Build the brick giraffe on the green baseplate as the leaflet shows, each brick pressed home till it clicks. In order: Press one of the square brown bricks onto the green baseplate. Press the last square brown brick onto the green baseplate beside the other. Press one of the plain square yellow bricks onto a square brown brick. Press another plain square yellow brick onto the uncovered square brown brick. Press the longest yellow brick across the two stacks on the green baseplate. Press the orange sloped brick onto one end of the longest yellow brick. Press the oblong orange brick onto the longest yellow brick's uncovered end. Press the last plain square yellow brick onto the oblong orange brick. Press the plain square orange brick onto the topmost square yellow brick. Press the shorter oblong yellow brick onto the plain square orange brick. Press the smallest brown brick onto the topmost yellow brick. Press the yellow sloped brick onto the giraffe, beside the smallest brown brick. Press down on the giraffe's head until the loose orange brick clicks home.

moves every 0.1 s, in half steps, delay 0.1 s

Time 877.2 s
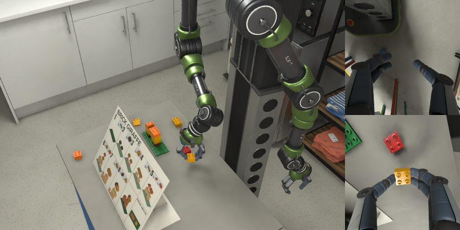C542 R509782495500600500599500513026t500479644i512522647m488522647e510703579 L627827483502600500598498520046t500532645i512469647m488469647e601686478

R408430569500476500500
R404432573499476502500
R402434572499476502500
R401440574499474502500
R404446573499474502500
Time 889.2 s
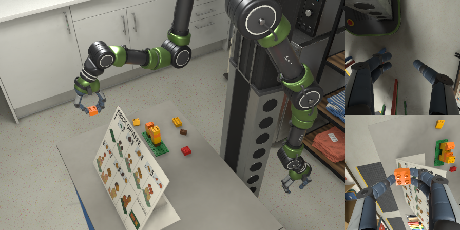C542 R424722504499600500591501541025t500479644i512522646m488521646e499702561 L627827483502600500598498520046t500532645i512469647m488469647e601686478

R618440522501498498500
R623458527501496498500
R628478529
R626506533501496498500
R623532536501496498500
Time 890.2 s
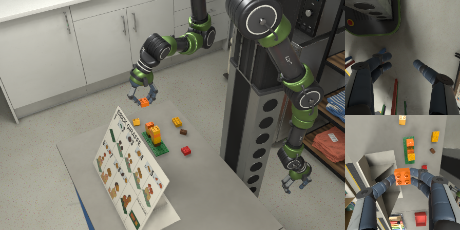C542 R468732516500600500589500545025t500479644i512522646m488521646e527699596 L627827483502600500598498520046t500532645i512469647m488469647e601686478

R539622526
R527612522
R520600519
R512580512t500523491m500478491
R507560508500498500500
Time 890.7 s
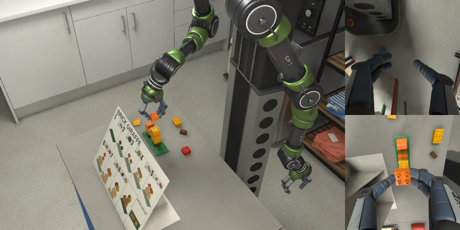C542 R474755521500600500589500546026t500479644i512522646m488521646e530695605 L627827483502600500598498520046t500532645i512469647m488469647e601686478

R503536504
hold
hold
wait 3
R496500498
hold
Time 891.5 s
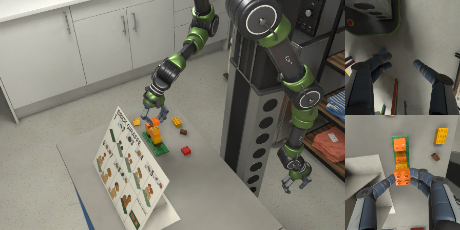C542 R475760522500600500588500547026t500479644i512521646m488521646e530695606 L627827483502600500598498520046t500532645i512469647m488469647e601686478

hold
hold
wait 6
R496506498502500496500
R497514496504500495500
R497520496504500495500
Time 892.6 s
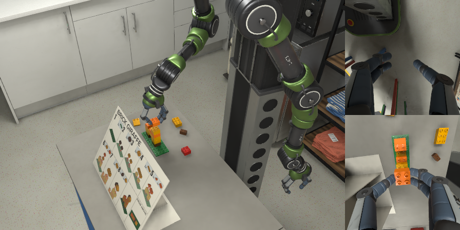C542 R475761521501600501588499547026t500479644i512521646m488521646e530695604 L627827483502600500598498520046t500532645i512469647m488469647e601686478

R498524499
R498524499501500498500
R497522501
R498516499
R499512502
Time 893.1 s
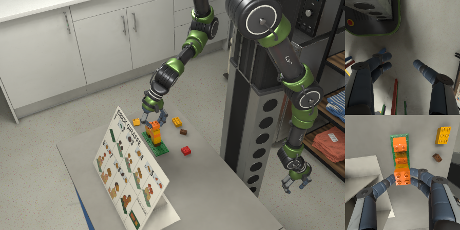C542 R474766521502600502588497547026t500479644i512521646m488521646e529696603 L627827483502600500598498520046t500532645i512469647m488469647e601686478

R500510500
R499510502
R500510500
R499512502
R499514502
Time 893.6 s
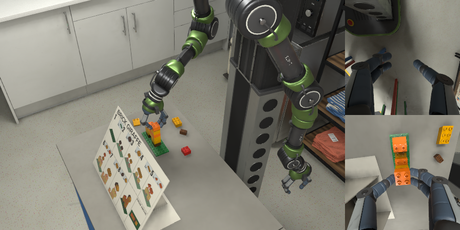C542 R475767521502600502588497547025t500479644i512521646m488521646e529696603 L627827483502600500598498520046t500532645i512469647m488469647e601686478

R500518504
R500522504
R500522504
hold
Rt500525489m500480493
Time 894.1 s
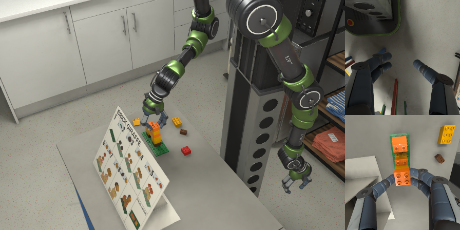C542 R475768521502600501588498547025t500479644i512521646m488521646e529696603 L627827483502600500598498520046t500532645i512469647m488469647e601686478

hold
hold
R500514504t500513496i500489497m500489497
R501508503t500499500i500499500m500499500
R499504502t500498500i500501500m500501500
R500500500t500497500i500502500m500502500
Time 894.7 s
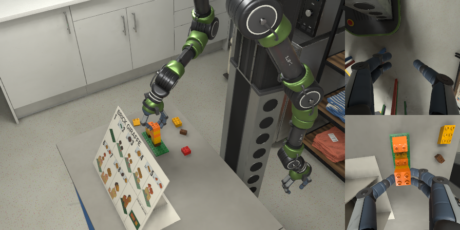C542 R475768521502600502588497547028t500478644i512522646m488522646e529696603 L627827483502600500598498520046t500532645i512469647m488469647e601686478

R498496499t500497500i500503500m500503500
R498490499t500493501i500507500m500507500
R498478499t500493501
R501462503
R509452518t500497501i500503501m500503501
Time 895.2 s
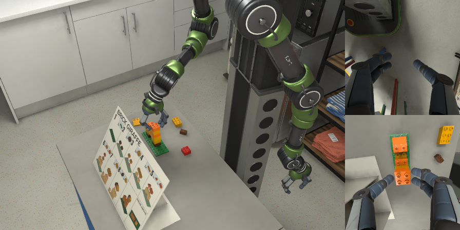C542 R474766521502600502588497547042t500470645i512529646m488529646e529696603 L627827483502600500598498520046t500532645i512469647m488469647e601686478

R524452538499504502500
R541474567
R554500589499506502500
R562526602
R562542602499504502500
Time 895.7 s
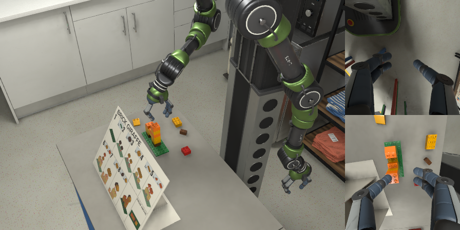C542 R482760533501600501589498545046t500468645i512531647m488531647e534687618 L627827483502600500598498520046t500532645i512469647m488469647e601686478

R559552598499504502500
R554560589499504502500
R544558573498504499500
R533552556
R521542539500502500500
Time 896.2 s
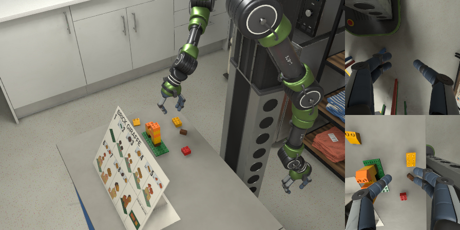C542 R494772553501600500591499542046t500468645i512531647m488531647e522677635 L627827483502600500598498520046t500532645i512469647m488469647e601686478

R515536528500502500500
R511532519
R507530512500502500500
R504530506
R501530503
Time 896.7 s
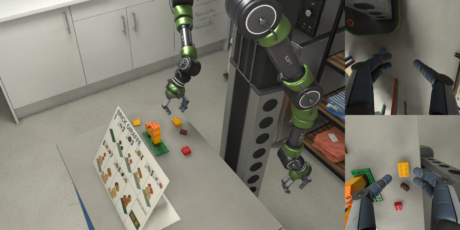C542 R497779557500600500591500541046t500468645i512531647m488531647e499676635 L627827483502600500598498520046t500532645i512469647m488469647e601686478

R500522500
hold
R501502498
hold
hold
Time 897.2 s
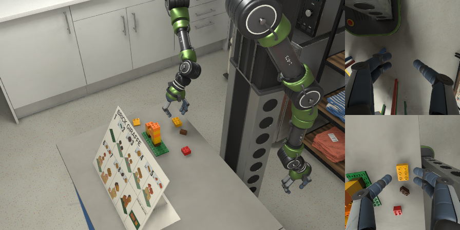C542 R497782558500600500591500541046t500468645i512531647m488531647e499677634 L627827483502600500598498520046t500532645i512469647m488469647e601686478

hold
hold
R501514498t500502500i500498500m500498500
R502528496t500507499i500494499m500494499
R502540496t500503499i500497499m500497499
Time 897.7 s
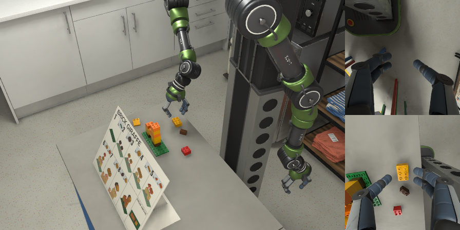C542 R497783558500600500591500541045t500469645i512531647m488530647e497678633 L627827483502600500598498520046t500532645i512469647m488469647e601686478

R500544496t500508498i500493498m500493498
R500542496t500498500i500501500m500501500
R499536497t500502501i500497501m500497501
R500522500t500502501i500497501m500497501
R500512500t500503501
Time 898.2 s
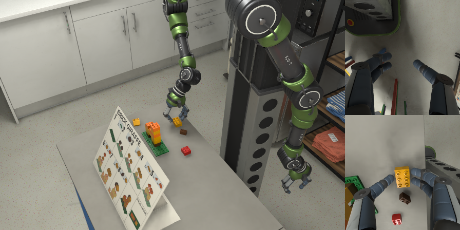C542 R497792557500600500591500541036t500473645i512526646m488526646e498682629 L627827483502600500598498520046t500532645i512469647m488469647e601686478

Rt500504500i500495500m500495500
R498504499t500504500i500495500m500495500
R498502499t500501500i500499500m500499500
R498498499t500510497i500493498m500493498
R500490500t500520492i500485495m500485495
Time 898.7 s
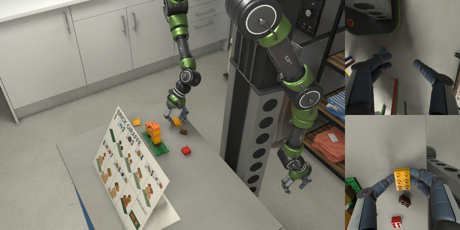C542 R497793557500600500591500541029t500476646i512523647m488522647e498682629 L627827483502600500598498520046t500532645i512469647m488469647e601686478

R498478499t500526488i500479492m500479492
R497458496t500524489
R496440494t500524490i500478492m500478492
R495426488i500477491m500477491
R492420485500498500500
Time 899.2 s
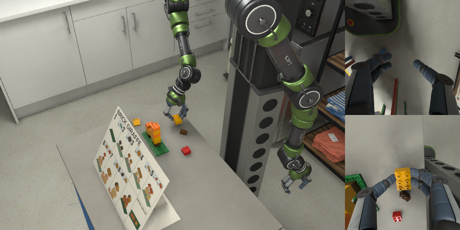C542 R497784557500600500591500541026t500480644i512522647m488522647e501679633 L627827483502600500598498520046t500532645i512469647m488469647e601686478

R486418475
R480418468
R470414452499498502500
R461410439
R450412424500496500500
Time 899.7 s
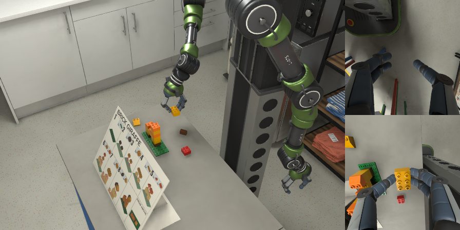C542 R492766549500600500591500542025t500479644i512522646m488522646e526677634 L627827483502600500598498520046t500532645i512469647m488469647e601686478

R441418411500496500500
R436432404500496500500
R434446399500496500500
R438468405500496500500
R446488415500496500500
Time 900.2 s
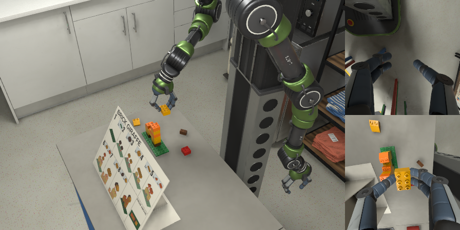C542 R481752531500600500590500544025t500479644i512522646m488522646e533690614 L627827483502600500598498520046t500532645i512469647m488469647e601686478

R462512441500496500500
R477524464
R489524486
hold
hold
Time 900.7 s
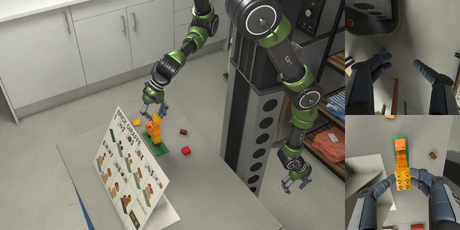C542 R475755521500600500589500546025t500479644i512522646m488522646e530695606 L627827483502600500598498520046t500532645i512469647m488469647e601686478

hold
hold
hold
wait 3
R498506499503498495500
R497512496506498492500
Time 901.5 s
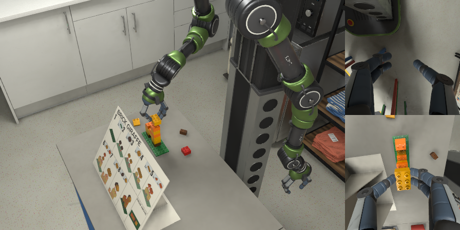C542 R475755521501600500589500546025t500479644i512522646m488522646e530695605 L627827483502600500598498520046t500532645i512469647m488469647e601686478

R495520496
R496524498
R497524501
R499522502
R498516499
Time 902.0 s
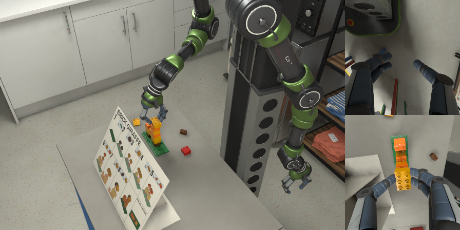C542 R474760521503600502588496547025t500479644i512522646m488522646e529696603 L627827483502600500598498520046t500532645i512469647m488469647e601686478

R498512499
R498510499
R500510500
R500510500
R499512502
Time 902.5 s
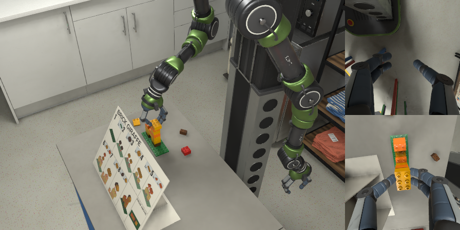C542 R474762521503600502588496547025t500479644i512522646m488522646e529696603 L627827483502600500598498520046t500532645i512469647m488469647e601686478

R501516503
R500520504
R502522505
R502522505
Rt500525488i500479492m500479492
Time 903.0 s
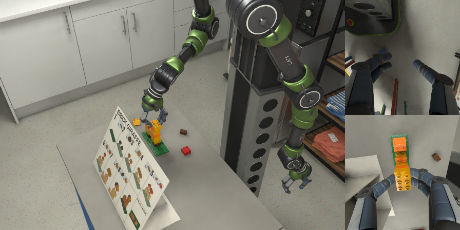C542 R474763521503600502588497547025t500479644i512521646m488521646e529696603 L627827483502600500598498520046t500532645i512469647m488469647e601686478

hold
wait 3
R500514504t500519493i500484495m500484495
R499508502t500507498i500494499m500494499
R500504500t500499500i500501500m500501500
R498500499t500498500i500502500m500502500
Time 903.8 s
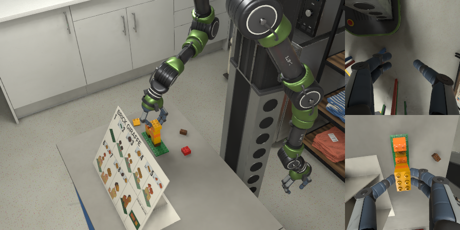C542 R474763521503600502588496547027t500478643i512522646m488522646e529696603 L627827483502600500598498520046t500532645i512469647m488469647e601686478

R498498499t500497500i500503500m500503500
R498494499t500496500i500504500m500504500
R500478500t500493501i500507500m500507500
R503460504500504500500m500506501
R516446521501522498500t500495502i500504501
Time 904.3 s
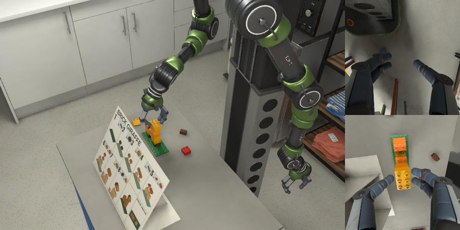C542 R475760521503600502588496547041t500471644i512529646m488529646e529696603 L627827483502600500598498520046t500532645i512469647m488469647e601686478

R532444544501542498500t500497501
R547448563501564498500
R556456572501576498500
R557468570501584498500
R554482567501586498500
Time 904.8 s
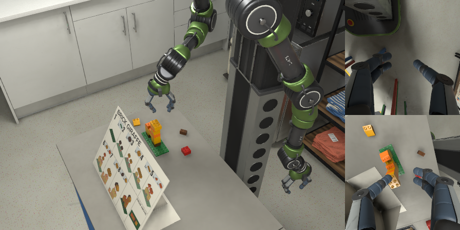C542 R485749534505600500600495498046t500468645i512531647m488531647e527691615 L627827483502600500598498520046t500532645i512469647m488469647e601686478

R551496560502588496500
R549506555502588496500
R548516548502588496500
R548526543499586497500
R544536537493586496500
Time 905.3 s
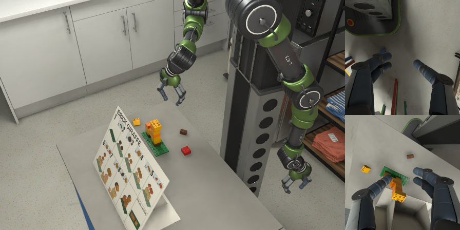C542 R495751544506600496583493444046t500468645i512531647m488531647e519688622 L627827483502600500598498520046t500532645i512469647m488469647e601686478

R541542534487584496500
R537548525486584493500
R535554515486586493500
R530558503491586491500
R526562493496586494500
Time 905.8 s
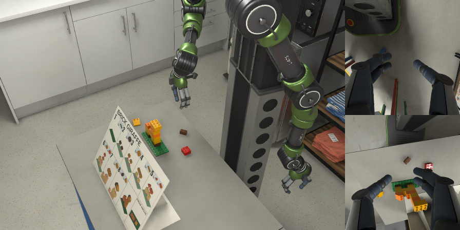C542 R503761549503599483534483407046t500468645i512531647m488531647e519685625 L627827483502600500598498520046t500532645i512469647m488469647e601686478

R518568478502586492500
R513572469505584494500
R506570456507576495500
R501564452507566495500
R497554456509548495500
